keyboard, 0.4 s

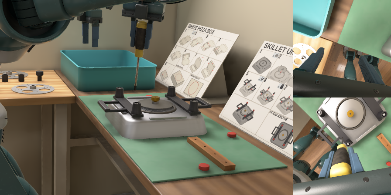R -9 173 1263, -6 99 11, 98 8 -18, 29. L -194 230 1638, 2 100 0, 49 -1 -87, 80. Base. Camera 1241, 1 25 97, 100 -6 0

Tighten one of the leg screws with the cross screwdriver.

R> a1 f8 s23 k5 q7 l3 x29
